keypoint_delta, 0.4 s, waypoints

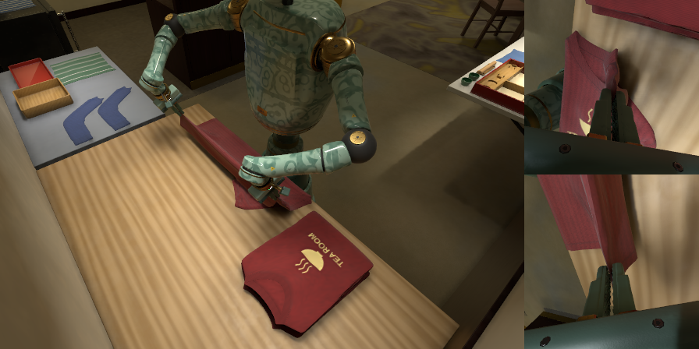R -364 820 1148, 32 91 26, -70 41 -59, 5. L 48 820 668, 33 90 28, -70 43 -58, 4. Base. Camera 949, 0 73 68, 100 0 0

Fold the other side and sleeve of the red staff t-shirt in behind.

R475531479496503498489505492 L475531480492505490499504496 B501500500
